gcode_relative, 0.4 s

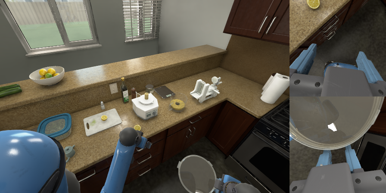R 417 -190 1108, 41 3 -91, 91 -10 40, 33. L 450 220 1135, 47 1 -88, 2 -100 0, 94. Base. Head 25 38. Camera 109 36 1767, 71 33 -62, 42 -91 0

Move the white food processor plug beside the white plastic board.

T1 G91 G1 X0.0 Y0.0 Z0.0 A0.0 B0.0 C0.0 S1.5
M100 (base) 72.7 -21.5 3.9
